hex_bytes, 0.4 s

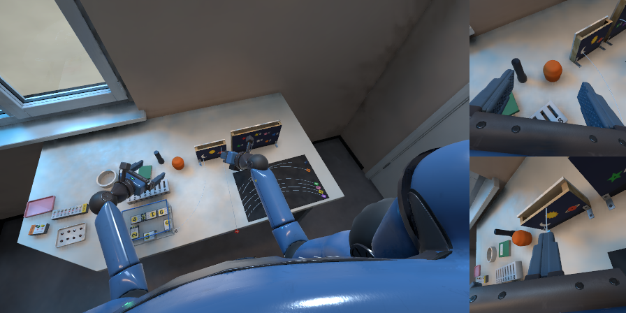R -47 751 491, -57 60 56, 79 59 17, 0. L -338 725 404, 30 51 80, 88 17 -44, 94. Base. Head -16 57. Camera 893, 0 84 54, 100 0 0

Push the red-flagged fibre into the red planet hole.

6709FA9D077383E748FFF800800800800800800000800800800800800
